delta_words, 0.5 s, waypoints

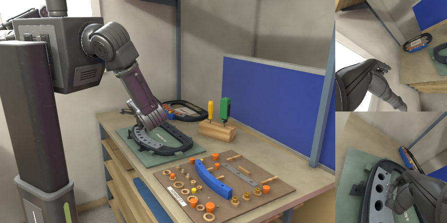R -148 552 1280, 0 100 0, 25 0 97, 0, tips 15 31 90, 16 43 92, 5 38 54, -9 36 48, -18 35 44. L -523 121 1420, 1 100 0, -54 0 -84, 81, tips 13 10 103, 18 -89 104, 3 -90 105, -11 -90 102, -24 -88 86. Base. Camera 609, -1 33 94, 100 2 0

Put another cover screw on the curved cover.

R right 10 up 10 away 4 ccw 4t501503499i500497498m500500500r500500500l501499500 L left 1 tipaway 0 B500500500
